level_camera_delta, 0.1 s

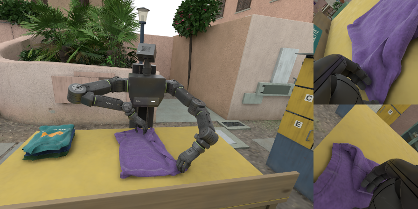R -72 520 928, 2 100 0, 100 -2 -5, 36, tips 13 15 104, 18 64 105, 4 63 105, -10 64 102, -23 65 92. L 173 530 614, -1 100 -1, 95 2 31, 27, tips 13 -20 104, 18 -59 105, 3 -59 106, -10 -60 102, -23 -61 92. Base. Camera 1329, 2 32 95, 100 -7 0

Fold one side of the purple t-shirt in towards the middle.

R500499505501499500500t500500500i500501500m500501500r500499500 L500503500500500500499t500500500i500500500m500500500r500500500l500500500 B500500500
